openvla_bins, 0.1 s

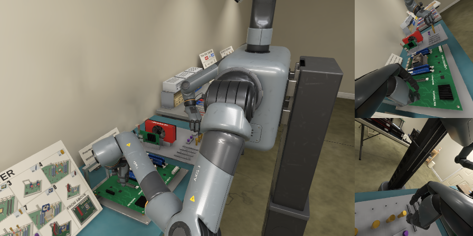R 99 71 1294, 0 91 42, 27 41 -87, 11, tips 17 27 124, 25 66 125, 6 44 75, -13 40 66. L -193 226 892, 0 90 43, 6 43 -90, 0, tips 17 -36 124, 24 -56 125, 6 -44 75, -13 -40 67. Base. Camera 702, 0 -90 -43

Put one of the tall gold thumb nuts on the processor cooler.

128 128 128 128 128 128 30 128 128 128 128 128 128 128 128 128 128 128 128 128 128 128 128 128 128 0 128 128 128 128 128 128 128 128 128 128 128 128 128 128 128
